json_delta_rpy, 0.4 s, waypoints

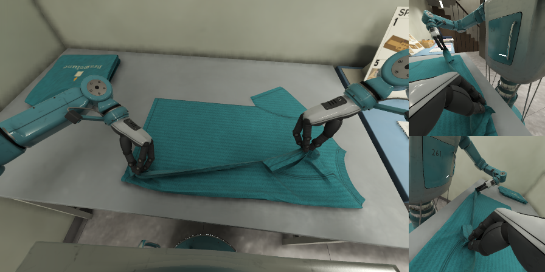R 399 -248 115, -34 3 -94, 14 99 -2, 0, tips 14 35 125, 22 48 125, 4 49 125. L 336 196 60, -65 4 -76, 7 100 -1, 0, tips 12 -38 125, 22 -50 126, 4 -53 127. Base. Head 3 56. Camera 161 4 495, 56 3 -83, 5 -100 0

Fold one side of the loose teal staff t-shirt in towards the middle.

{"right": {"position": {"x": -14.6, "y": 1.0, "z": 7.4}, "rotation": {"roll": 0.0, "pitch": 0.0, "yaw": -0.5}, "thumb": {"thumb_x": 5.3, "thumb_y": 38.5, "thumb_z": -19.0}, "index": {"index_x": -4.6, "index_y": -25.0, "index_z": -13.7}, "middle": {"middle_x": 1.6, "middle_y": -12.4, "middle_z": -7.5}}, "left": {"position": {"x": -10.9, "y": 0.6, "z": 1.8}, "rotation": {"roll": 0.0, "pitch": -0.5, "yaw": 0.0}, "thumb": {"thumb_x": 7.9, "thumb_y": -40.7, "thumb_z": -20.9}, "index": {"index_x": -3.4, "index_y": 23.5, "index_z": -12.5}, "middle": {"middle_x": 0.5, "middle_y": 14.6, "middle_z": -8.4}}, "base": {"forward": 0.2, "left": -0.1, "turn_left": 0.0}, "head": {"pan": 0.2, "tilt": -0.1}}
